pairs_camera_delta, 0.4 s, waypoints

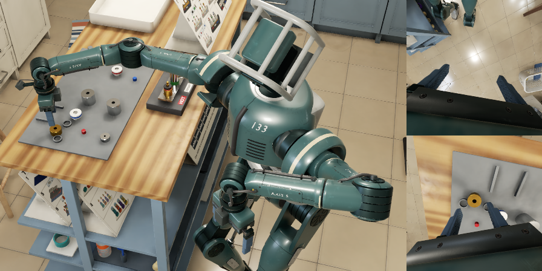R -526 -67 2031, 0 71 71, -13 -70 70, 57. L 72 247 1484, 0 70 71, 57 58 -58, 110. Base. Camera 1485, 0 -70 -71

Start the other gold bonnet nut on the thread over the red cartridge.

R: position x=+0 y=+6 z=+6 rotation rx=+0.0 ry=-17.5 rz=-17.7 | L: position x=+0 y=+0 z=+0
